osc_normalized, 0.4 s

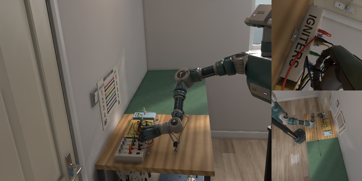R 650 -291 74, 40 -84 -36, 91 41 5, 0, tips 17 35 106, 20 55 108, 6 45 63, -10 43 56, -22 42 51. Base. Camera 1065 1003 851, -29 -89 -34, -94 33 -8

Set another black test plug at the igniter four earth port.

[0.000, 0.005, -0.031, 0.000, 0.000, 0.000, 1.00, 0.000, 0.000, 0.000, 0.000, 0.000, 0.000, 0.000, 0.000, 0.000, 0.000, 0.000, 0.000, 0.000, 0.000, 0.000, 0.000, 0.000, 0.000]
